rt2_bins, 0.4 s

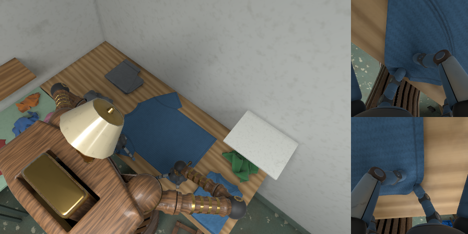R 386 -231 818, 0 0 -100, -79 -61 0, 29, tips 0 -23 179, 146 0 157, 0 26 178, -146 0 157. L 291 248 819, 0 0 -100, 100 -1 0, 30, tips 0 24 179, 146 0 158, 0 -26 178, -146 0 157. Base. Camera -34 -431 2520, 41 27 -87, 63 -77 6

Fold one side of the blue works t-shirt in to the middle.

0 131 131 128 128 128 128 234 128 133 128 128 128 128 128 124 127 128 128 128 132 128 128 128 128 128 233 128 123 128 128 128 128 128 132 128 128 128 128 128 128 128
